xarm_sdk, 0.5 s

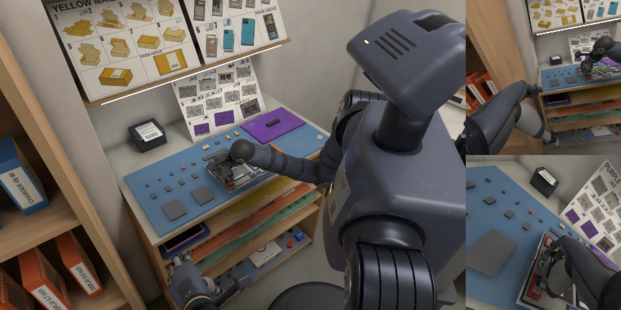R 461 -285 20, 0 0 -100, 72 -70 0, 4, tips 18 33 106, 19 60 108, 7 45 63, -10 43 56, -22 42 51. L 391 145 145, -4 -56 -83, -84 46 -28, 96, tips 15 12 123, 21 -106 124, 4 -106 125, -13 -107 122, -28 -104 102. Camera 219 468 817, 20 -73 -66, -97 -23 -4
right.set_servo_cartesian([461.4, -285.2, 20.0, -180.0, 0.0, 45.9])
right.set_gripper_position(37)
right.move_thumb(17.6, 32.9, 106.2)
right.move_index(18.8, 59.6, 107.8)
right.move_middle(6.7, 44.6, 62.9)
right.move_ring(-9.7, 42.6, 55.6)
right.move_little(-21.9, 41.8, 50.7)
left.set_servo_cartesian([391.0, 144.9, 144.7, -161.7, -29.1, -127.9])
left.set_gripper_position(850)
left.move_thumb(15.0, 12.0, 123.1)
left.move_index(21.1, -105.7, 124.2)
left.move_middle(4.0, -106.2, 125.3)
left.move_ring(-12.6, -106.9, 121.5)
left.move_little(-28.2, -104.4, 102.2)

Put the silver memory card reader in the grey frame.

right.set_servo_cartesian([461.3, -285.2, 21.0, -180.0, 0.0, 46.0])
right.set_gripper_position(58)
right.move_thumb(17.6, 31.4, 106.3)
right.move_index(18.6, 60.6, 107.9)
right.move_middle(6.7, 44.7, 62.8)
right.move_ring(-9.9, 42.1, 56.1)
right.move_little(-21.2, 41.0, 51.4)
left.set_servo_cartesian([391.3, 144.5, 144.7, -161.7, -29.1, -127.8])
